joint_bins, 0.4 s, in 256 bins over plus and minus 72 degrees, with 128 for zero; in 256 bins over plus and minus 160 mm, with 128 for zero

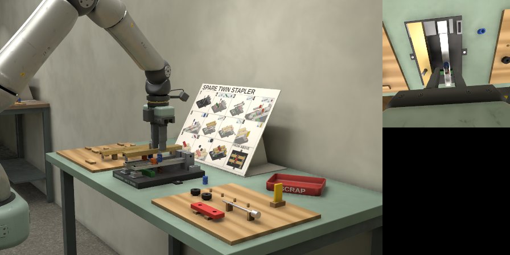R joints 12 34 29 98 -20 54 25, 565 84 106, 0 0 -100, -1 -100 0, 31. Torso joints 486. Base. Camera -118 -1070 373, 56 81 -16, 82 -57 0

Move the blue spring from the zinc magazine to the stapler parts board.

128 128 128 128 128 127 128 72 128 128 128 128
